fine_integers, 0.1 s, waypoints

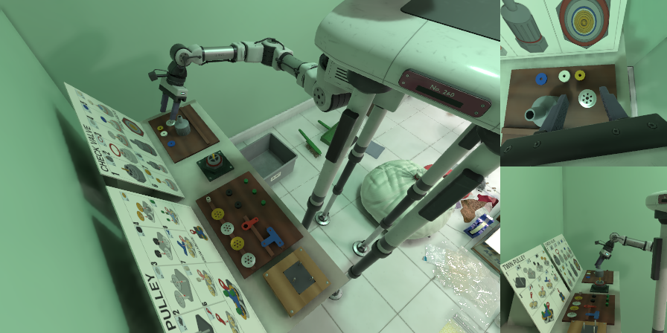R 736 330 60, 0 53 -85, 100 -4 -2, 55. Base. Camera -26 678 744, 41 -44 -80, -74 -68 -1
73590,33025,6015,-19462,-18597,-5343,5533,0,0,0

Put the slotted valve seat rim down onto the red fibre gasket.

73725,32877,4615,-19340,-18733,-5420,5533,-65,12,1
